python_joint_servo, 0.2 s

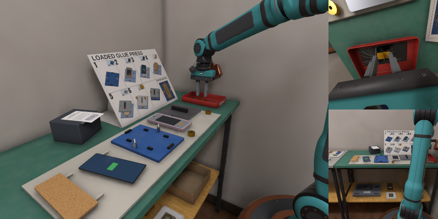R joints 35 1 110 0 69 62, 543 -335 52, 0 0 -100, 99 -12 0, 31. Camera 321 574 321, 40 -84 -36, -90 -43 -1
arm.servo_j([0.607, 0.019, 1.921, 0.002, 1.198, 1.088])
arm.gripper.move(0.031)

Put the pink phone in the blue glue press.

arm.servo_j([0.522, -0.027, 1.927, 0.002, 1.241, 0.908])
arm.gripper.move(0.036)
